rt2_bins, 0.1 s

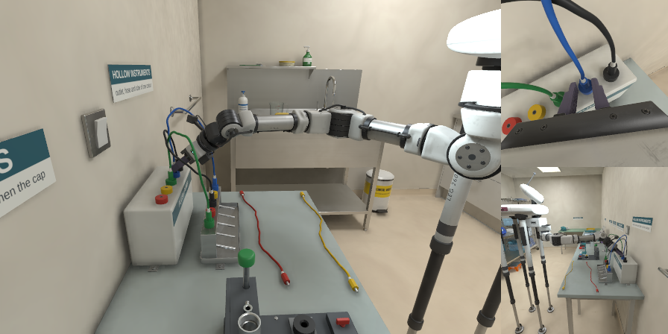R 972 -272 1027, 73 -23 -64, -31 -95 0, 26. Base. Camera 805 550 1325, -7 -94 -35, -100 7 1

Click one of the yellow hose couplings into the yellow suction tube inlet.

0 114 133 135 129 133 133 194 128 128 128
